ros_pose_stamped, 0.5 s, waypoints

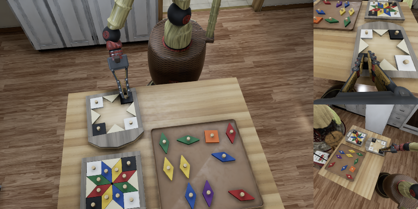R 495 -223 58, 66 27 -70, 38 -92 1, 13. Base. Camera 1160 16 1025, -54 -7 -84, -11 99 -1
pose: {position: {x: 0.4952, y: -0.2232, z: 0.0578}, orientation: {x: -0.904, y: -0.180, z: -0.381, w: 0.071}}
gripper: {position: 0.0128}
base: {forward: 0.0000, left: 0.0000, turn_left: 0.000}

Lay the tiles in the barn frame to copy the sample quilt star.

pose: {position: {x: 0.4918, y: -0.2215, z: 0.0545}, orientation: {x: -0.903, y: -0.179, z: -0.383, w: 0.071}}
gripper: {position: 0.0249}
base: {forward: -0.0002, left: -0.0005, turn_left: 0.000}
